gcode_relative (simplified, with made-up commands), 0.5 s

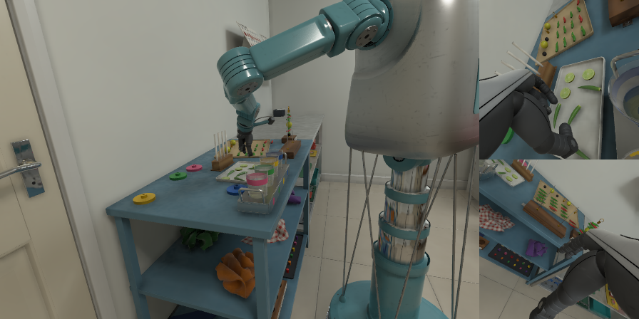R 338 -344 252, 0 0 -100, 87 50 0, 96, tips 15 -12 123, 21 106 124, 4 106 125. L 460 325 96, -3 0 -100, -98 20 3, 24, tips 16 -19 107, 17 -73 107, 6 -43 74. Base. Camera -415 831 378, 84 -46 -28, -49 -87 -7

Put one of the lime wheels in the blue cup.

T2 G91 G1 X95.3 Y-40.8 Z-39.8 A0.2 B0.8 C-0.1 S24.6
